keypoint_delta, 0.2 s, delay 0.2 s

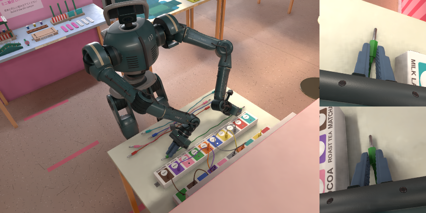R -50 1101 806, -62 62 -49, -56 9 82, 12. L 366 1103 1098, 68 62 40, 57 -9 -82, 12. Base. Camera 1119, -6 68 73, 100 9 0

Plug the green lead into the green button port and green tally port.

R505438478503526532521526515 L503438480468526509476527486 B500500500
